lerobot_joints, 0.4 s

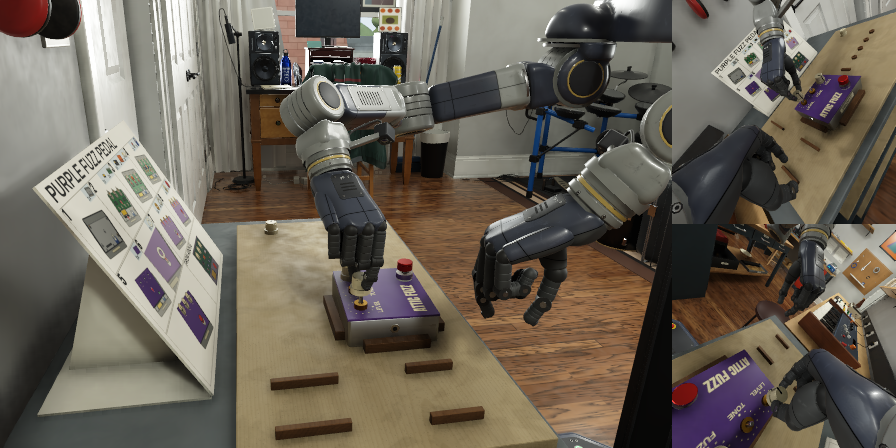R joints 5 79 -74 51 106 -79 -65, 527 71 107, -1 2 -100, -29 96 2, 8, tips 16 31 124, 15 62 125, 7 45 62, -10 43 56, -22 42 51. L joints 83 68 -80 128 67 -73 16, 397 226 131, 3 -1 -100, -91 42 -3, 16, tips 15 -25 124, 15 -69 126, 6 -43 74, -10 -40 66, -21 -39 59. Torso joints 480. Base. Camera 669 680 405, -17 -93 -34, -99 17 1
{"right_j1.pos": 5.4, "right_j2.pos": 79.0, "right_j3.pos": -73.8, "right_j4.pos": 51.5, "right_j5.pos": 105.5, "right_j6.pos": -78.5, "right_j7.pos": -65.2, "right_grip.pos": 8, "right_thumb_x.pos": 16.1, "right_thumb_y.pos": 31.1, "right_thumb_z.pos": 124.2, "right_index_x.pos": 15.5, "right_index_y.pos": 62.4, "right_index_z.pos": 125.5, "right_middle_x.pos": 6.6, "right_middle_y.pos": 45.4, "right_middle_z.pos": 62.5, "right_ring_x.pos": -10.3, "right_ring_y.pos": 43.0, "right_ring_z.pos": 55.7, "right_little_x.pos": -22.1, "right_little_y.pos": 42.2, "right_little_z.pos": 50.5, "left_j1.pos": 82.7, "left_j2.pos": 68.2, "left_j3.pos": -80.3, "left_j4.pos": 128.2, "left_j5.pos": 67.0, "left_j6.pos": -73.4, "left_j7.pos": 16.4, "left_grip.pos": 17, "left_thumb_x.pos": 15.1, "left_thumb_y.pos": -24.8, "left_thumb_z.pos": 124.3, "left_index_x.pos": 15.3, "left_index_y.pos": -68.9, "left_index_z.pos": 125.6, "left_middle_x.pos": 5.9, "left_middle_y.pos": -43.2, "left_middle_z.pos": 74.0, "left_ring_x.pos": -9.8, "left_ring_y.pos": -40.2, "left_ring_z.pos": 66.0, "left_little_x.pos": -21.0, "left_little_y.pos": -39.4, "left_little_z.pos": 59.1, "t1.pos": 480.5, "forward.pos": 0.0, "left.pos": 0.0, "turn_left.pos": 0.0}

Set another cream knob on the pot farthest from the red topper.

{"right_j1.pos": 4.5, "right_j2.pos": 78.5, "right_j3.pos": -73.3, "right_j4.pos": 49.1, "right_j5.pos": 106.2, "right_j6.pos": -80.4, "right_j7.pos": -69.3, "right_grip.pos": 0, "right_thumb_x.pos": 17.3, "right_thumb_y.pos": 42.5, "right_thumb_z.pos": 121.2, "right_index_x.pos": 17.6, "right_index_y.pos": 50.7, "right_index_z.pos": 121.6, "right_middle_x.pos": 6.6, "right_middle_y.pos": 45.4, "right_middle_z.pos": 62.4, "right_ring_x.pos": -10.6, "right_ring_y.pos": 42.4, "right_ring_z.pos": 56.4, "right_little_x.pos": -21.7, "right_little_y.pos": 42.2, "right_little_z.pos": 50.4, "left_j1.pos": 82.7, "left_j2.pos": 68.2, "left_j3.pos": -80.3, "left_j4.pos": 128.2, "left_j5.pos": 67.0, "left_j6.pos": -73.4, "left_j7.pos": 16.4, "left_grip.pos": 17, "left_thumb_x.pos": 15.0, "left_thumb_y.pos": -24.9, "left_thumb_z.pos": 124.3, "left_index_x.pos": 15.0, "left_index_y.pos": -68.8, "left_index_z.pos": 125.3, "left_middle_x.pos": 5.8, "left_middle_y.pos": -43.6, "left_middle_z.pos": 73.4, "left_ring_x.pos": -9.8, "left_ring_y.pos": -40.6, "left_ring_z.pos": 65.8, "left_little_x.pos": -20.7, "left_little_y.pos": -39.4, "left_little_z.pos": 59.2, "t1.pos": 480.5, "forward.pos": -0.1, "left.pos": 0.0, "turn_left.pos": 0.0}
